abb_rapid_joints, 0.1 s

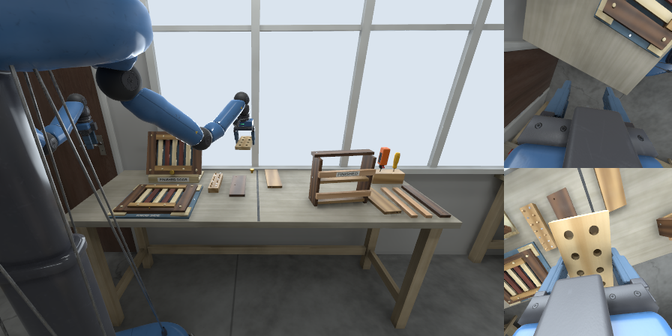R joints 50 44 76 0 -113 -23, 463 -677 306, 8 -10 -99, -46 -89 5, 79. L joints -10 45 75 0 -113 -79, 672 109 302, 11 -2 -99, -99 -1 -11, 63. Torso joints 806. Base. Camera -689 -378 648, 89 -26 -38, -28 -96 0
T_ROB_R: MoveAbsJ [50.5,44.4,76.3,0.1,-113.4,-23.2], vmax, fine, tool0;
T_ROB_R: g_MoveTo 79.4;
T_ROB_L: MoveAbsJ [-10.3,45.0,74.6,0.0,-113.4,-79.4], vmax, fine, tool0;
T_ROB_L: g_MoveTo 62.6;
Set_torso [806.0];
Set_base [0.0,0.0,0.0];

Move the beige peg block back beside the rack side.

T_ROB_R: MoveAbsJ [50.5,44.5,76.1,0.1,-113.3,-23.2], vmax, fine, tool0;
T_ROB_R: g_MoveTo 69.8;
T_ROB_L: MoveAbsJ [-10.4,45.0,74.6,-0.1,-113.3,-79.4], vmax, fine, tool0;
Set_base [-10.9,-37.5,1.1];
